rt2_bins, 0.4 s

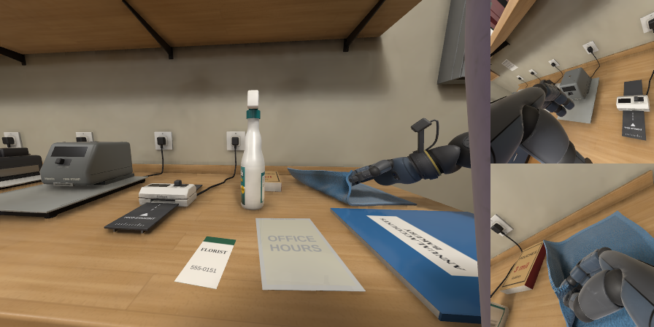R 371 -534 61, 63 69 -36, 60 -72 -34, 0, tips 16 38 103, 26 49 107, 7 49 107. L 499 -26 370, 0 0 -100, -100 0 0, 83, tips 17 11 104, 26 -92 107, 7 -92 107. Head -40 9. Camera 238 -61 162, 76 -64 -15, -64 -77 0

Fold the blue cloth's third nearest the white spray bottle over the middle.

0 116 116 125 125 128 123 255 128 128 128 128 128 128 128 128 128 128 128 128 128 128 128 0 128 128 128 128 128 128 128 128 128 128 128
